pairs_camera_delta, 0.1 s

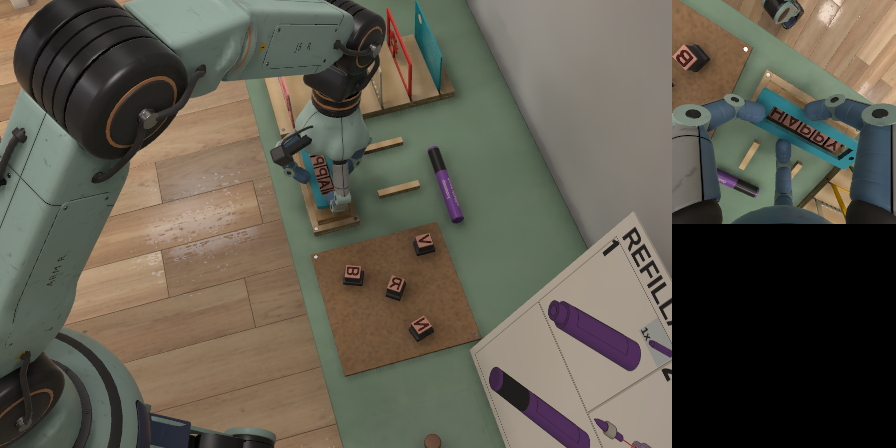R -13 -52 1096, -8 65 76, -27 -75 61, 44, tips 0 -29 132, 27 15 133, -27 15 133. Base. Camera 963, -7 -51 -86

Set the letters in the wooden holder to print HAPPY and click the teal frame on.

position x=+1 y=+2 z=+2 rotation rx=+1.0 ry=-0.3 rz=+0.7 grip=-15 thumb thumb_x=+0 thumb_y=+0 thumb_z=+0 index index_x=-9 index_y=-1 index_z=-4 middle middle_x=+9 middle_y=+0 middle_z=-4
